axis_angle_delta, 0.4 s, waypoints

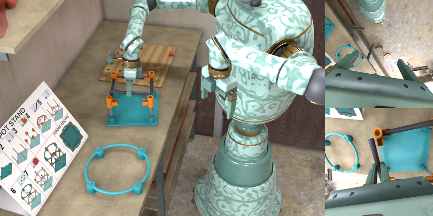R 483 -165 172, 19 13 -97, -33 -92 -19, 11. L 313 253 379, 0 0 -100, -23 97 0, 110. Base. Camera 807 1109 1228, -26 -71 -66, -93 37 -4

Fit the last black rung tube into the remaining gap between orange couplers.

right position: 0.3 0.6 0.0; rotation: 0.30 -0.24 -0.92 1.8; gripper: 0.0
left position: -0.1 -0.1 0.1; rotation: -0.15 -0.26 -0.95 0.4
base: 0.0 0.0 0.0
